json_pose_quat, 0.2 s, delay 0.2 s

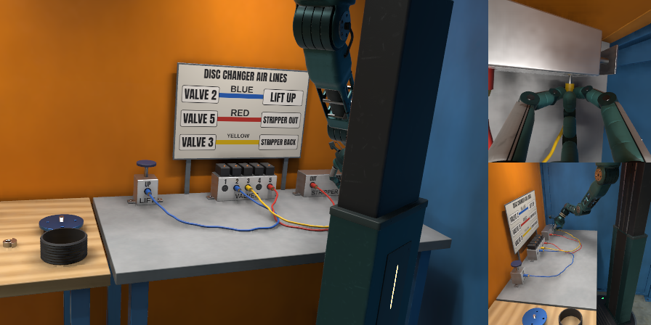R 264 -546 902, 23 -43 -87, -76 -64 11, 11, tips 0 -16 153, 13 7 153, 10 -6 134. Base. Camera -529 927 1356, 63 -74 -24, -74 -66 8
{"arm": {"position": [0.264, -0.546, 0.902], "rotation": [0.154, 0.883, -0.396, 0.199], "gripper": 0.011, "thumb": [0.000, -0.016, 0.153], "index": [0.013, 0.007, 0.153], "middle": [0.010, -0.006, 0.134]}, "base": [0.000, 0.000, 0.000]}

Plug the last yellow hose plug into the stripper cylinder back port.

{"arm": {"position": [0.268, -0.548, 0.902], "rotation": [0.155, 0.883, -0.395, 0.201], "gripper": 0.000, "thumb": [0.000, -0.009, 0.152], "index": [0.011, 0.006, 0.153], "middle": [0.009, -0.006, 0.134]}}
